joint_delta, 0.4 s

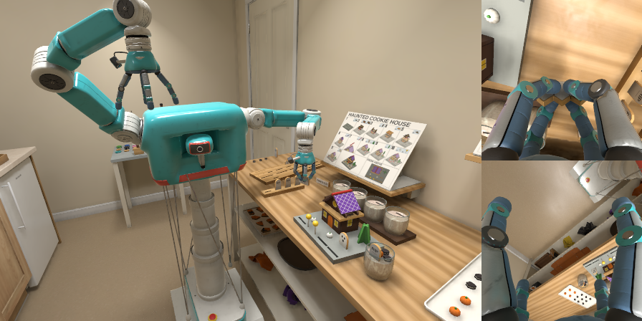R joints 131 62 -81 88 -48 110 151, 371 -195 531, 0 0 -100, 0 100 0, 126, tips 0 -73 123, 72 0 123, 0 72 123, -72 0 123. L joints 4 84 -6 136 -97 92 -75, 278 400 145, 0 0 -100, -54 -84 0, 11, tips 0 12 123, 11 0 123, 0 -12 123, -12 0 123. Torso joints 468. Base. Camera 1098 -236 598, -87 36 -33, 40 92 -5

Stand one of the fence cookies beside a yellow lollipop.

R500500500498500501499500t500500500m500500500r500500500 L769365277408450573440489t500496498i495500498m500506498r506500497 B500500500
